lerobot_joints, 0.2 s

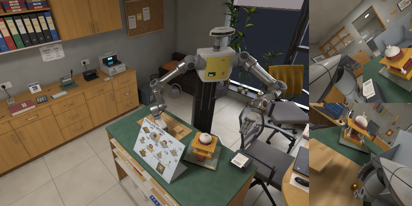R joints -10 55 1 103 69 -55 -26, 475 -533 53, 0 0 -100, 88 48 0, 34, tips 14 26 134, 26 76 136, 7 76 136, -11 43 71. L joints 49 44 -61 104 32 -32 36, 696 29 232, 28 -31 -91, -62 67 -42, 104, tips 9 10 133, 25 -112 135, 6 -113 135, -11 -113 131. Torso joints 914. Base. Camera 1665 -641 1183, -83 3 -56, 7 100 -5
{"right_j1.pos": -9.7, "right_j2.pos": 54.8, "right_j3.pos": 0.7, "right_j4.pos": 103.2, "right_j5.pos": 69.5, "right_j6.pos": -54.7, "right_j7.pos": -26.3, "right_grip.pos": 33, "right_thumb_x.pos": 14.4, "right_thumb_y.pos": 25.5, "right_thumb_z.pos": 134.3, "right_index_x.pos": 25.6, "right_index_y.pos": 76.1, "right_index_z.pos": 135.9, "right_middle_x.pos": 6.5, "right_middle_y.pos": 75.7, "right_middle_z.pos": 135.6, "right_ring_x.pos": -10.7, "right_ring_y.pos": 43.3, "right_ring_z.pos": 71.5, "left_j1.pos": 49.2, "left_j2.pos": 43.6, "left_j3.pos": -61.5, "left_j4.pos": 104.5, "left_j5.pos": 32.3, "left_j6.pos": -32.1, "left_j7.pos": 35.7, "left_grip.pos": 100, "left_thumb_x.pos": 8.8, "left_thumb_y.pos": 10.0, "left_thumb_z.pos": 133.1, "left_index_x.pos": 24.9, "left_index_y.pos": -112.4, "left_index_z.pos": 134.9, "left_middle_x.pos": 6.5, "left_middle_y.pos": -112.6, "left_middle_z.pos": 135.3, "left_ring_x.pos": -11.4, "left_ring_y.pos": -113.2, "left_ring_z.pos": 131.3, "t1.pos": 913.7, "forward.pos": 0.0, "left.pos": 0.0, "turn_left.pos": 0.0}

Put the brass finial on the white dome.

{"right_j1.pos": -9.2, "right_j2.pos": 53.4, "right_j3.pos": -0.6, "right_j4.pos": 101.0, "right_j5.pos": 68.8, "right_j6.pos": -53.3, "right_j7.pos": -28.0, "right_grip.pos": 33, "right_thumb_x.pos": 14.8, "right_thumb_y.pos": 25.2, "right_thumb_z.pos": 134.4, "right_index_x.pos": 25.6, "right_index_y.pos": 76.0, "right_index_z.pos": 135.9, "right_middle_x.pos": 6.5, "right_middle_y.pos": 75.9, "right_middle_z.pos": 135.7, "right_ring_x.pos": -10.7, "right_ring_y.pos": 43.3, "right_ring_z.pos": 71.6, "left_j1.pos": 49.1, "left_j2.pos": 43.5, "left_j3.pos": -61.5, "left_j4.pos": 104.5, "left_j5.pos": 32.3, "left_j6.pos": -32.0, "left_j7.pos": 35.7, "left_grip.pos": 100, "left_thumb_x.pos": 8.8, "left_thumb_y.pos": 9.9, "left_thumb_z.pos": 133.1, "left_index_x.pos": 24.9, "left_index_y.pos": -112.5, "left_index_z.pos": 134.8, "left_middle_x.pos": 6.5, "left_middle_y.pos": -112.5, "left_middle_z.pos": 135.3, "left_ring_x.pos": -11.4, "left_ring_y.pos": -113.2, "left_ring_z.pos": 131.3, "t1.pos": 913.7, "forward.pos": -0.1, "left.pos": 0.0, "turn_left.pos": 0.0}
